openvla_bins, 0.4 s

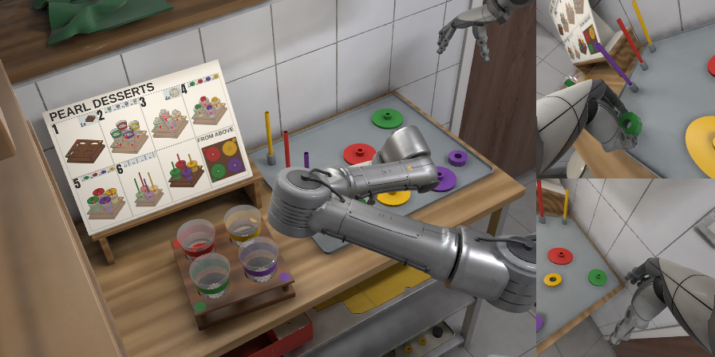R 523 -335 1572, 8 73 68, -80 -36 48, 104, tips 9 -10 133, 25 112 135, 6 113 135, -11 113 131. L 215 58 1441, 8 72 69, 97 9 -21, 28, tips 13 -18 134, 16 -77 135, 7 -47 75, -10 -44 67. Base. Camera 1112, -8 -73 -68

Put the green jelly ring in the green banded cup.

128 128 128 128 128 128 255 128 128 128 128 128 128 128 128 128 128 128 128 119 75 77 128 134 133 30 128 128 128 128 128 128 128 128 128 128 128 128 128 128 128
